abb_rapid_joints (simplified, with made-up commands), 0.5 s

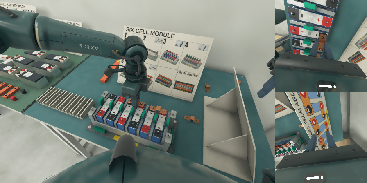R joints 97 93 -75 124 -78 108 -117, 302 -401 232, 0 0 -100, -49 -87 0, 33. L joints 105 9 -109 97 -76 72 -33, 405 -25 120, -1 -1 -100, 90 -43 0, 19. Torso joints 404. Base. Head -5 47. Camera 109 -7 491, 68 -6 -73, -8 -100 0
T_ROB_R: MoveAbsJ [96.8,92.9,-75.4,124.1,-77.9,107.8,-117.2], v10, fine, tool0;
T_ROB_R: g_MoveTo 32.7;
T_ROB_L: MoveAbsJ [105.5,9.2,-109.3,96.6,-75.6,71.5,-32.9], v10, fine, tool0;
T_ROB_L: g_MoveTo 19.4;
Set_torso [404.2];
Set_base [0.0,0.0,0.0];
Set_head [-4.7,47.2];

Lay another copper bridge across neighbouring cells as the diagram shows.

T_ROB_R: MoveAbsJ [96.8,92.8,-75.5,124.1,-77.9,107.8,-117.3], v10, fine, tool0;
T_ROB_L: MoveAbsJ [104.5,9.3,-109.8,96.6,-76.5,70.4,-32.8], v20, fine, tool0;
T_ROB_L: g_MoveTo 0.0;
Set_base [-0.1,0.0,0.0];
